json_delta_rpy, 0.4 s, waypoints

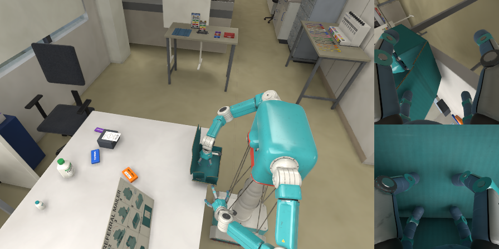R 385 -12 895, 1 0 -100, 71 71 1, 66, tips 0 -40 123, 36 0 123, 0 39 123, -38 0 123. L 285 241 924, 21 -84 -50, -47 36 -80, 125, tips 0 70 123, 70 0 123, 0 -69 124, -70 0 124. Base. Camera 379 832 2097, 12 -69 -71, -98 -19 2

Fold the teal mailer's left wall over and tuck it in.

{"right": {"position": {"x": -0.7, "y": -0.9, "z": -9.0}, "rotation": {"roll": -0.3, "pitch": 0.3, "yaw": -0.1}, "grip": 0.53, "thumb": {"thumb_x": 0.0, "thumb_y": 0.2, "thumb_z": 0.3}, "index": {"index_x": 12.2, "index_y": 0.0, "index_z": 1.1}, "middle": {"middle_x": 0.0, "middle_y": 0.4, "middle_z": 0.6}, "ring": {"ring_x": -3.0, "ring_y": 0.0, "ring_z": 0.0}}, "left": {"position": {"x": 20.4, "y": -26.7, "z": 14.0}, "rotation": {"roll": 6.6, "pitch": -13.2, "yaw": 3.1}, "grip": 1.00, "thumb": {"thumb_x": 0.0, "thumb_y": -0.1, "thumb_z": 0.0}, "index": {"index_x": -0.1, "index_y": 0.0, "index_z": 0.1}, "middle": {"middle_x": 0.0, "middle_y": -3.0, "middle_z": -1.0}, "ring": {"ring_x": 0.1, "ring_y": 0.0, "ring_z": 0.1}}}
